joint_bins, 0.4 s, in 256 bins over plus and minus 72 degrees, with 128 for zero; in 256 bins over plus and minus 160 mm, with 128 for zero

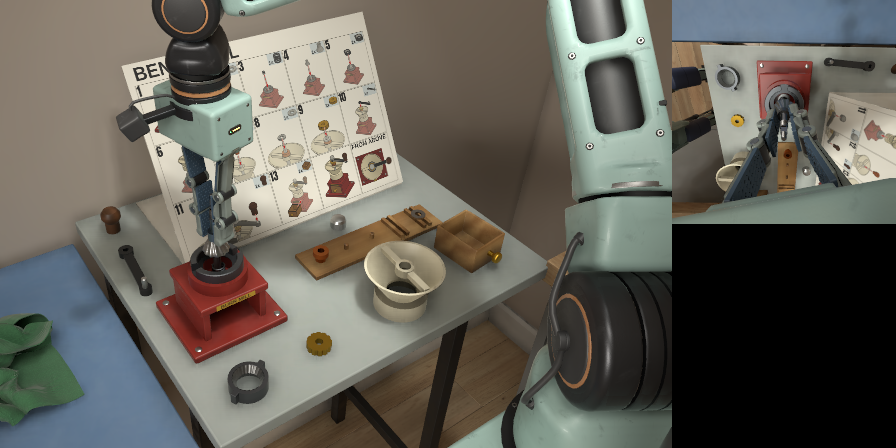R joints -149 -44 -110 101 -45 68 -55, 491 140 161, 0 -1 -100, 96 29 -1, 17. Torso joints 424. Base. Camera -117 405 679, 63 -47 -62, -57 -82 5

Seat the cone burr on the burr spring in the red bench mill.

126 124 125 130 124 124 130 24 128 128 128 128
